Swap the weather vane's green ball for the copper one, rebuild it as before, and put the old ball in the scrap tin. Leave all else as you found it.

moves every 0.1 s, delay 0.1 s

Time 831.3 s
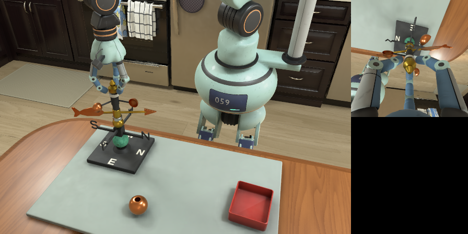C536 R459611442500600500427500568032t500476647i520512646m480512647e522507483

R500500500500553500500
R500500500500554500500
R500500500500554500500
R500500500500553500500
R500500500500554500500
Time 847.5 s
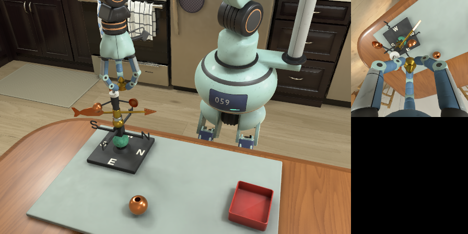C536 R468606433500600500521500402021t500482646i517510646m484509646e528505482

R529531471499497499500
R530533471499497500500
R530531471500497500500
R530531471500497500500
R530532471499497500500
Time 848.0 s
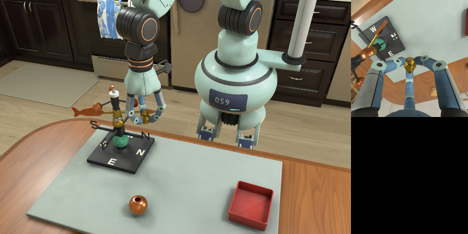C536 R484623417500600501527501404021t500482646i517510646m484509646e529510471

R529532472499497500500
R530532472499497499500
R530532471499497499500
R529531471500497500500
R529531471500497500500
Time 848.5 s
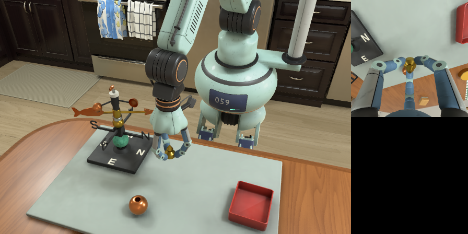C536 R501641401500600500532500405021t500482646i517510646m484509646e531520457

R529531472499497500500
R529531472499497500500
R527530473499497500500
R521530479499497500500
R514530487
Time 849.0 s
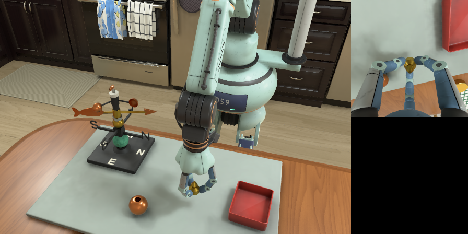C536 R516658385500600500538500407021t500482646i517510646m484509646e535534443

R507525494
R502520498
R500513500
R500506501
R500502501
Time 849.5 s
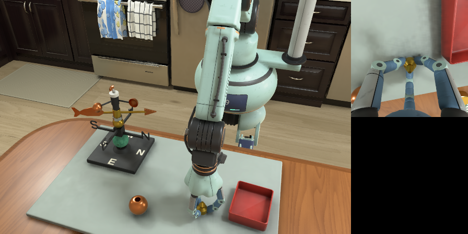C536 R520671381500600500539500408021t500482646i517510646m484509646e536543437

hold
hold
R500500501t500504498i493496496m506497497
R500499501t500500501i499500500m501500500
R500499500t500498500i502501500m498501500
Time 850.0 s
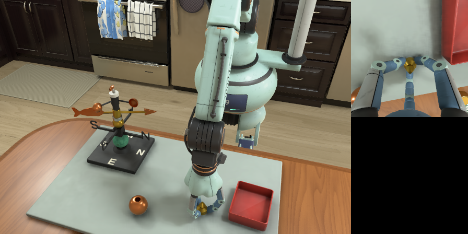C536 R520671381500600500539500408022t500482646i517510646m484510646e536543437

R500498500t500496500i503502500m497502500
R500493500t500489500i509505500m491505500
R499486501t500486500i513507500m488507500
R496476503500501500500i509505500m491505500
R492468507500503500500i504502500
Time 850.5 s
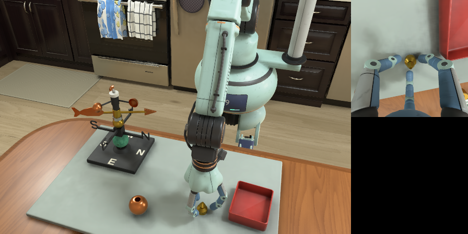C536 R520666382500600500539500408046t500469647i528516647m474515646e536541438

R485466515500506500500m498501500
R477466523501508500500
R473468526501509499500
R472469526500510499500
R472469528500510500500
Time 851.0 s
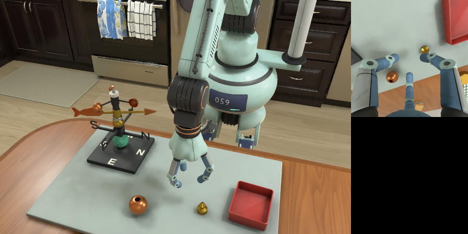C536 R509648392500600500526499403052t500466646i529517646m471517646e534527449

R472468528501510500500
R471468528501511500500
R472469527501510500500
R472468527501510500500
R472468527501510501500
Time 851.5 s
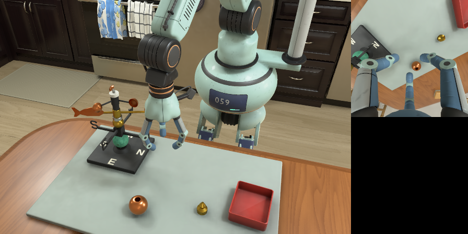C536 R494630407501600500507500400052t500466646i529517646m471517646e530515463

R472469527500510501500
R472470527500510500500
R471469528501510500500
R471471528501510500500
R469477529501510500500
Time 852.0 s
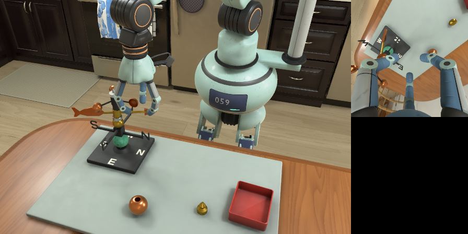C536 R478613423500600500487500401052t500466646i529517646m471517646e530507476

R467483531501510500500
R467491532500510500500
R470497529500509500500
R477500522501507501500
R485502515501504501500
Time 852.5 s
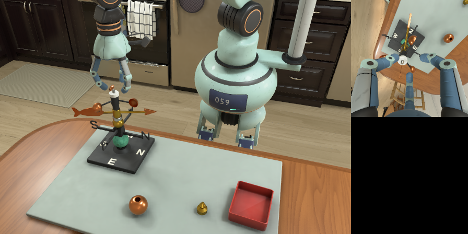C536 R461607439501600500470500405052t500466646i529517646m471517646e525505483

R493503507500502500500
R498504502
hold
hold
hold
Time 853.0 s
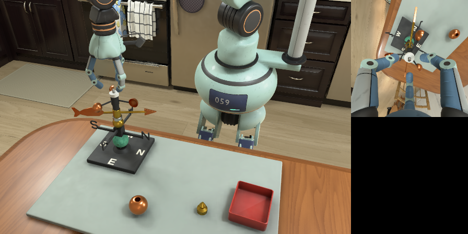C536 R458608442500600500467500406052t500466646i529517646m471517646e523506484

R500504500t500505500i496497500m504498500
R500508500
R500514500i496497500m503498500
R500517500t500504500i496498500m503498500
R500515500t500504500i496498500m503498500
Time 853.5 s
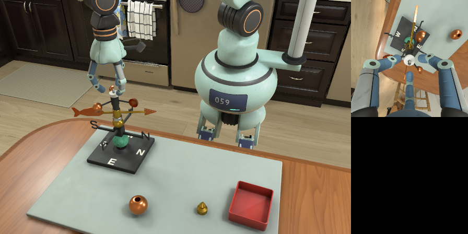C536 R459612442500600500467500406043t500471646i525514646m474515646e522507483

R500510500t500504500i496498500m503498500
Rt500504500i496498500m503498500
Rt500504500i496498500m503498500
Rt500504500i496498500m503498500
Rt500504500i496498500m504498500
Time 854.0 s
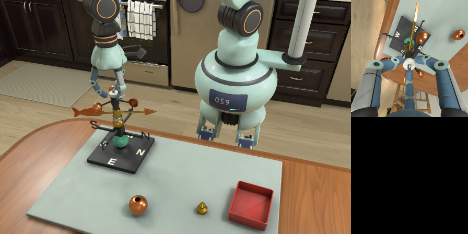C536 R458616442500600500467500406031t500477646i520512647m479512646e521508482

Rt500504500i496497500m504498500
Rt500499500i496497500m504498500
Rt500499500i500500499m504498500
Rt500502500i498499499m501499500
Rt500507498i493496497m505497497
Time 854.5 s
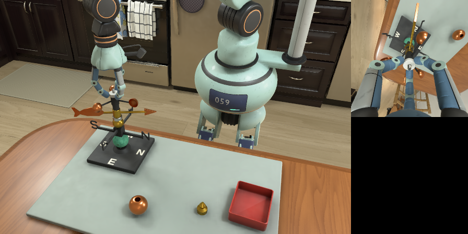C536 R458616442500600500467500406025t500478647i517510647m483510647e521508482

Rt500509497i489494496m508495496
hold
R500495500
R500489500m508496496
R499479500
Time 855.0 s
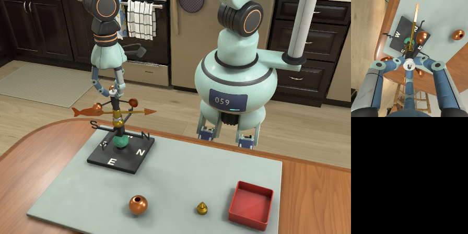C536 R459614442500600500467500406022t500480647i516509647m483510646e521508482

R499472497500501500500
R495476489500503500500
R492487480500505500500
R488503473500508500500
R486516469500511500500
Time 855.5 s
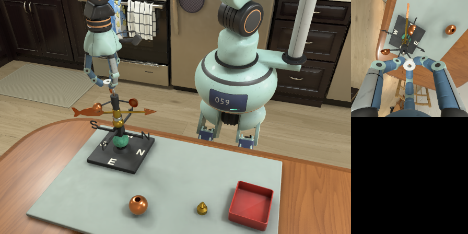C536 R456604436500600500461500408022t500481647i516509647m483510646e522507482

R487529469500512500500
R487537469500512500500t500508496i489495494m509496496
R487541469500513500500t500509496i488494494m511495495
R487541470499513500500t500510496i487493493m512494495
R488541471499513501500t500509496
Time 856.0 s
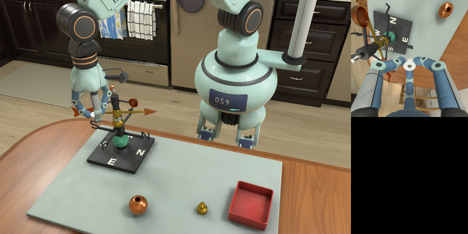C536 R449622419501600501441501419022t500481646i516509647m483510646e511522469

R488541471499513501500
R489544474499512501500m512494494
R491546479499511500500
R493549486499510500500
R496549492499509501500
